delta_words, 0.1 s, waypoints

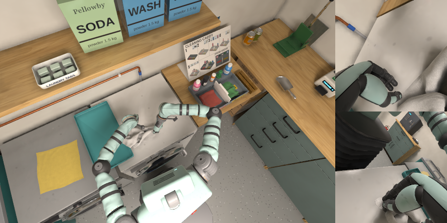R -14 1176 349, -2 100 -3, -58 -3 -81, 0, tips 12 34 104, 18 41 105, 3 43 105. L -163 1195 411, -1 98 -20, -4 -20 -98, 12, tips 13 -27 104, 18 -52 105, 3 -52 106. Base. Camera 1234, 4 92 39, 100 -4 0

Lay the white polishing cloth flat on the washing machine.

R left 1 tipaway 0t503510497i499494498m500497499 L right 7 down 9 near 1 tipnear 1 ccw 1 close 1t500500500i500500500m500500500 B500501500
